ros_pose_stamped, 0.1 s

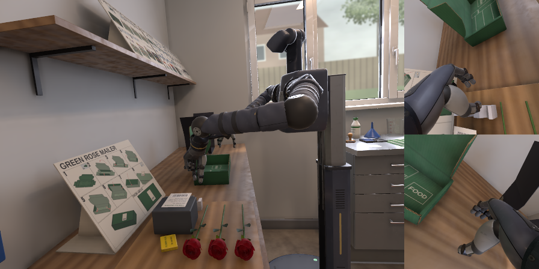R 412 -378 103, 8 0 -100, 100 -1 8, 80, tips 15 -1 124, 21 94 125, 4 94 125, -12 94 122, -28 95 107. L 496 342 114, 6 13 -99, -39 91 9, 41, tips 15 -19 124, 23 -75 125, 6 -75 125, -10 -40 66, -21 -39 59. Base. Camera 340 1214 393, 15 -98 -13, -99 -14 -8
right_pose: {position: {x: 0.4116, y: -0.3776, z: 0.1035}, orientation: {x: 0.709, y: 0.704, z: 0.030, w: 0.029}}
right_gripper: {position: 0.0799}
right_thumb: {thumb_x: 0.0149, thumb_y: -0.0008, thumb_z: 0.1244}
right_index: {index_x: 0.0208, index_y: 0.0938, index_z: 0.1255}
right_middle: {middle_x: 0.0038, middle_y: 0.0943, middle_z: 0.1254}
right_ring: {ring_x: -0.0125, ring_y: 0.0943, ring_z: 0.1220}
right_little: {little_x: -0.0281, little_y: 0.0951, little_z: 0.1070}
left_pose: {position: {x: 0.4955, y: 0.3421, z: 0.1135}, orientation: {x: -0.199, y: 0.977, z: 0.057, w: 0.043}}
left_gripper: {position: 0.0411}
left_thumb: {thumb_x: 0.0150, thumb_y: -0.0190, thumb_z: 0.1241}
left_index: {index_x: 0.0232, index_y: -0.0750, index_z: 0.1252}
left_middle: {middle_x: 0.0063, middle_y: -0.0752, middle_z: 0.1249}
left_ring: {ring_x: -0.0102, ring_y: -0.0400, ring_z: 0.0658}
left_little: {little_x: -0.0213, little_y: -0.0392, little_z: 0.0593}
base: {forward: 0.0000, left: 0.0000, turn_left: 0.000}

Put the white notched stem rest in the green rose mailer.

right_pose: {position: {x: 0.4117, y: -0.3776, z: 0.1034}, orientation: {x: 0.709, y: 0.704, z: 0.030, w: 0.029}}
right_gripper: {position: 0.0800}
right_thumb: {thumb_x: 0.0150, thumb_y: -0.0003, thumb_z: 0.1244}
right_index: {index_x: 0.0208, index_y: 0.0940, index_z: 0.1254}
right_middle: {middle_x: 0.0038, middle_y: 0.0945, middle_z: 0.1254}
right_ring: {ring_x: -0.0124, ring_y: 0.0945, ring_z: 0.1219}
right_little: {little_x: -0.0282, little_y: 0.0953, little_z: 0.1070}
left_pose: {position: {x: 0.4947, y: 0.3514, z: 0.1095}, orientation: {x: -0.147, y: 0.986, z: 0.071, w: 0.045}}
left_gripper: {position: 0.0441}
left_thumb: {thumb_x: 0.0149, thumb_y: -0.0170, thumb_z: 0.1240}
left_index: {index_x: 0.0232, index_y: -0.0767, index_z: 0.1251}
left_middle: {middle_x: 0.0063, middle_y: -0.0761, middle_z: 0.1257}
left_ring: {ring_x: -0.0099, ring_y: -0.0400, ring_z: 0.0667}
left_little: {little_x: -0.0212, little_y: -0.0389, little_z: 0.0602}
